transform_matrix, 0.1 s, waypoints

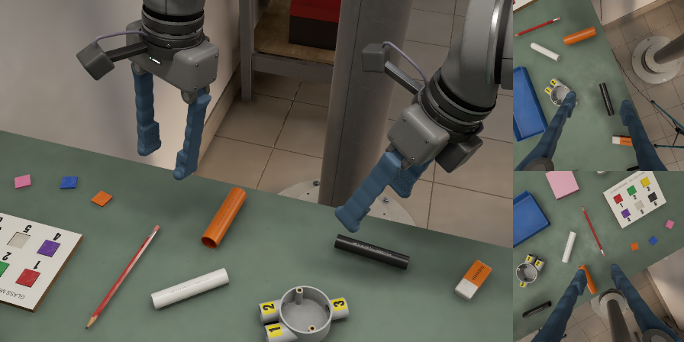R 675 -142 155, 14 -10 -99, -31 -95 5, 46. L 637 116 129, 0 -30 -95, -87 47 -15, 85. Camera 1096 133 634, -65 -24 -72, -35 94 0
right matrix: 0.938 -0.315 0.142 0.675 -0.303 -0.948 -0.097 -0.142 0.166 0.048 -0.985 0.155; gripper: 0.046
left matrix: -0.497 -0.868 0.000 0.637 -0.828 0.475 -0.298 0.116 0.258 -0.149 -0.955 0.129; gripper: 0.085

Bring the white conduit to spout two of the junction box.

right matrix: 0.927 -0.338 0.166 0.697 -0.324 -0.940 -0.105 -0.118 0.192 0.043 -0.981 0.138
left matrix: -0.311 -0.949 0.051 0.666 -0.898 0.276 -0.343 0.116 0.312 -0.153 -0.938 0.117
